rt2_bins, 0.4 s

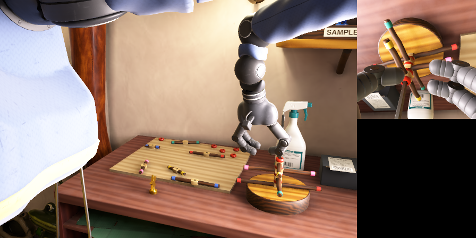R 585 -425 177, 32 -13 -94, 21 98 -6, 31, tips 0 -28 159, 15 26 160, -15 26 160. Base. Camera -331 -591 524, 87 42 -27, 43 -90 0

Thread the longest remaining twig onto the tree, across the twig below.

0 128 163 124 133 141 71 202 128 128 128 128 128 128 128 128 128 128 128 128
